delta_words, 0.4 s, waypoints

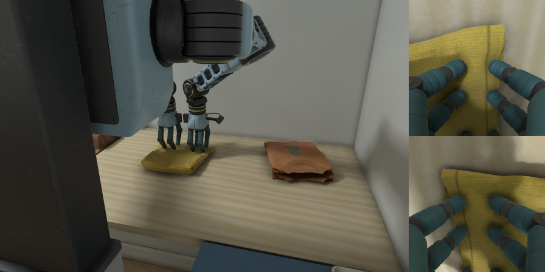R -25 440 979, 3 100 7, -30 7 -95, 22, tips 19 -19 131, 19 19 131, -19 19 131, -19 -19 131. L -131 440 1007, 2 100 6, 30 -7 95, 22, tips 19 19 131, 19 -19 131, -19 -19 131, -19 19 131. Base. Camera 465, -1 38 93, 100 2 0

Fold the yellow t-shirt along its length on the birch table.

R down 1 away 2 tipaway 0 close 14t500509500i500495500m500493500r500507500 L right 1 down 1 away 3 tipaway 0 close 13t500494500i500508500m500508500r500493500 B500500500
